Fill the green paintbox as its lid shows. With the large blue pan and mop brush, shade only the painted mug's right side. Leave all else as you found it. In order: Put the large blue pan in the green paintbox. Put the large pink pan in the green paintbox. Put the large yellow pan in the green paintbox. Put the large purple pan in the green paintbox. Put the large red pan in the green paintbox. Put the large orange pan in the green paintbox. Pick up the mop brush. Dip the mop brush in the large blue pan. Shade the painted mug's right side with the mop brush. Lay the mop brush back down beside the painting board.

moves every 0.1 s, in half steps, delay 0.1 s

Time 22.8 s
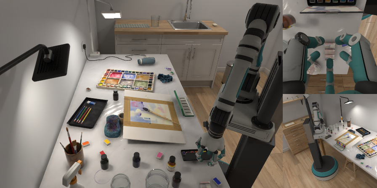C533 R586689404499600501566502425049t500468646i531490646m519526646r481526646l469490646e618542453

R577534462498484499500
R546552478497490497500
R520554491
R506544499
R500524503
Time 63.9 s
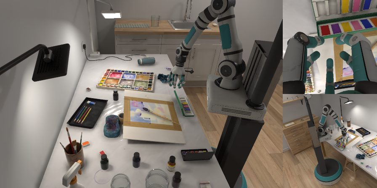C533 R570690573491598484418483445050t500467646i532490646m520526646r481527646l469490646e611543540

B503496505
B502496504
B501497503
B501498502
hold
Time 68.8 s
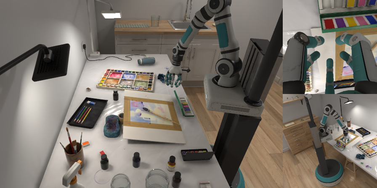C533 R565689576491598483421483441050t500467646i532490646m520526646r481527646l469490646e608543547

B487470500
B484464500
B484464500
B488472500
B494485500
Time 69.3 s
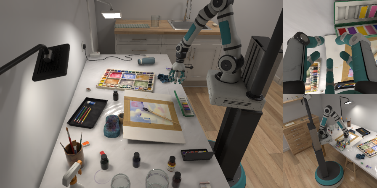C533 R574690590491598483421483441050t500467646i532490646m520526646r481527646l469490646e617543560

hold
hold
hold
hold
hold
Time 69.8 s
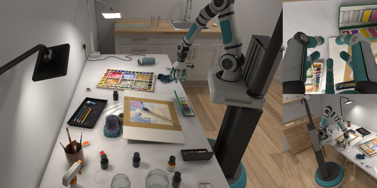C533 R576690593492598483421483441050t500467646i532490646m520526646r481527646l469490646e619543563

hold
hold
R502498506
R501500535502506499500
R503502570503512498500
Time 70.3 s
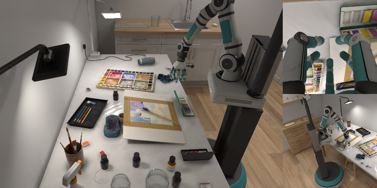C533 R576690595491598483421483441050t500467646i532490646m520526646r481527646l469490646e619543564

R503502600503518498500
R503502618505522497500
R504502624507522496500
R505502625507522496500
R504502627507522496500
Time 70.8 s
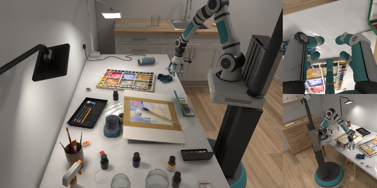C533 R576690624492599489411488456050t500467646i532490646m520526646r481527646l469490646e617549576

R502502625505522497500
R502500625505522497500
R502500625507522496500
R503502622507522496500
R503502622506522494500
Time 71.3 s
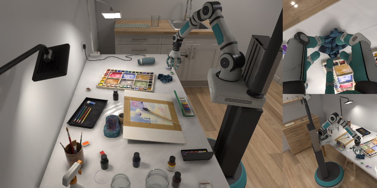C533 R576691659494600494403493475050t500467646i532490646m520526646r481527646l469490646e615561592

R502500625506522494500
R503500622506522494500
R502502613505522497500
R502502606505520497500
R501516583505514497500
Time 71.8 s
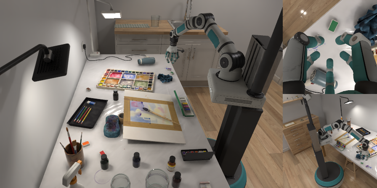C533 R577692693498600498400498495050t500467646i532490646m520526646r481527646l469490646e613581608

R502538554503510498500
R501550528
R501546509503502501500
R500528500
R501510497
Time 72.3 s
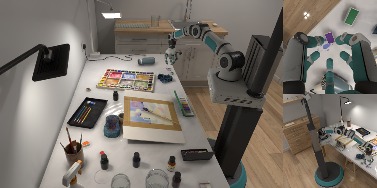C533 R577703704500600499400500502050t500467646i532490646m520526646r481527646l469490646e612601616

hold
hold
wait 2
R502496496
hold
R502496496
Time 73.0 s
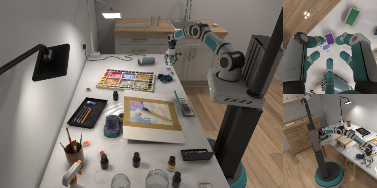C533 R577704704500600500400500502050t500467646i532490646m520526646r481527646l469490646e612601616

hold
hold
R501520494
R501540490500498500500
R501546490
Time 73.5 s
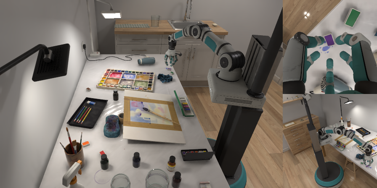C533 R577707703500600500400500502050t500467646i532490646m520526646r481527646l469490646e612602616

R501538494
R502532496
R501526497
R501520497
R501516497
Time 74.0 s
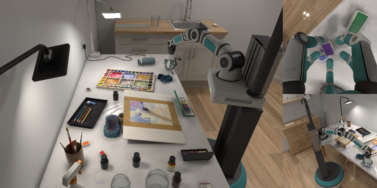C533 R577717702500600500400500501050t500467646i532490646m520526646r481527646l469490646e611608618

hold
hold
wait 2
Rt500503500i497501500m498498500r502498500l503501500
Rt500506500i494502500m496496500r504495500l506502500
Rt500509500i491503500m495493500r506492500l509503500
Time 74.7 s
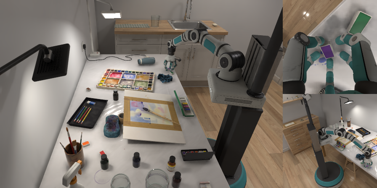C533 R577719702500600500400500501048t500468646i531490646m519526646r481526646l470490647e611609618

Rt500511500i489503500m494491500r507491500l511503500
Rt500502499i497501499m499498499r502498499l503501499
Rt500503497i496501497m497497497r503494496l505501497
Rt500506495i494502495m496495495r505489493l507502495
Ri493502496
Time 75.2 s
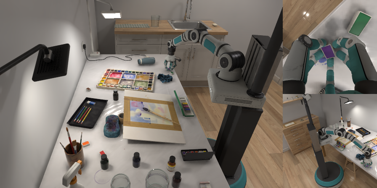C533 R577719702500600500400500501034t500474646i521493645m513519644r486522646l479493645e611609618

R502488499t500509497m496495498l507503497
R502470499t500507498i498501500m499498500r503491497l504502498
R502444499m499499500
R501420497t500507497l505502498
R502404484500498500500i497500499m498498499r503489496
